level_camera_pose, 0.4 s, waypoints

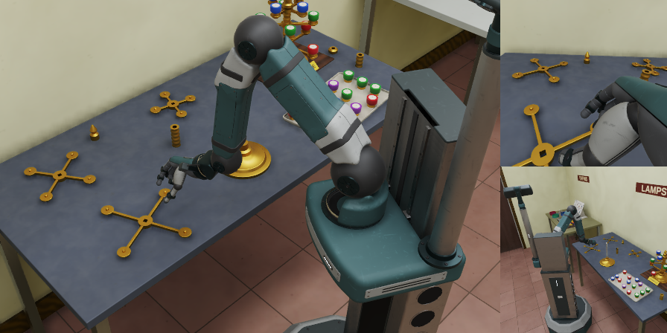R -227 1147 1216, -56 80 -22, -37 -1 93, 34, tips 15 13 124, 15 81 125, 6 43 74. Base. Camera 1240, 0 66 75, 100 0 0
R443787554444580478463499593034t500500500i500500500m500500500 B500500500

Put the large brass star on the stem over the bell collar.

R434798547441577474457497590035
